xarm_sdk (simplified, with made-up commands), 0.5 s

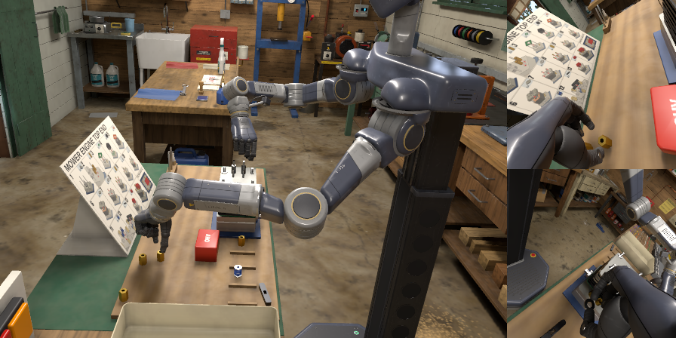R 413 -160 167, 0 0 -100, -30 95 0, 5, tips 18 32 107, 18 60 108, 7 44 64, -10 41 57, -21 41 52. L 645 192 65, 0 0 -100, -55 83 0, 18, tips 15 -23 124, 15 -70 125, 6 -44 74, -10 -40 66, -21 -39 60. Base. Camera 456 1158 722, -4 -91 -41, -100 2 6
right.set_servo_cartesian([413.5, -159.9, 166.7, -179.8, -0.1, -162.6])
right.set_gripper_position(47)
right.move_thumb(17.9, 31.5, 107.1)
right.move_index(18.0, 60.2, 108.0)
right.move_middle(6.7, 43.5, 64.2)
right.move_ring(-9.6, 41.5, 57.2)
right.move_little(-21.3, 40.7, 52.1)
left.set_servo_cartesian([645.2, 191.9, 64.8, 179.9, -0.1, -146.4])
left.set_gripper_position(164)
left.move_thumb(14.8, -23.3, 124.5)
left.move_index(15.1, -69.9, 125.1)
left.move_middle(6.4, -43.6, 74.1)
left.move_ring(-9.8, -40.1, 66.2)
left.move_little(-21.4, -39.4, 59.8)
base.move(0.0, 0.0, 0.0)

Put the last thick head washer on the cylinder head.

right.set_servo_cartesian([404.7, -52.3, 207.4, -180.1, -0.2, -151.3])
right.set_gripper_position(0)
right.move_thumb(17.9, 38.6, 103.7)
right.move_index(19.5, 52.4, 104.1)
right.move_middle(6.6, 43.9, 63.5)
right.move_ring(-10.5, 42.3, 55.7)
right.move_little(-21.1, 41.1, 51.2)
left.set_servo_cartesian([645.4, 192.7, 64.7, 179.9, -0.1, -146.4])
left.move_thumb(14.5, -23.1, 124.3)
left.move_index(14.8, -70.2, 125.0)
left.move_middle(6.4, -43.6, 74.5)
left.move_ring(-9.9, -40.4, 66.5)
left.move_little(-21.0, -39.5, 60.2)
